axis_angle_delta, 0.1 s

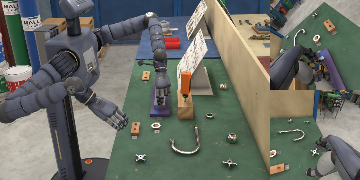R 410 -424 174, 20 46 -86, 92 -40 0, 70, tips 15 4 125, 21 89 125, 4 89 125, -13 89 121, -27 90 109. L 494 -26 68, 0 1 -100, -29 96 0, 39, tips 15 -20 124, 24 -74 125, 6 -73 125, -10 -40 66, -22 -39 59. Base. Camera 825 -1475 838, -27 86 -43, 96 28 -6

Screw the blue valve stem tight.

right position: 0.0 0.0 0.0; gripper: 7.0; thumb: 0.0 0.0 0.0; index: 0.0 0.0 0.0; middle: 0.0 0.0 0.0; little: 0.0 0.1 0.0
left position: -0.1 0.0 0.0; rotation: -0.01 0.00 1.00 12.9; thumb: 0.0 0.0 0.0; index: 0.0 0.0 0.0; middle: 0.0 0.0 0.0; ring: 0.0 0.0 0.0; little: 0.0 0.0 0.0
base: 0.0 0.0 0.0
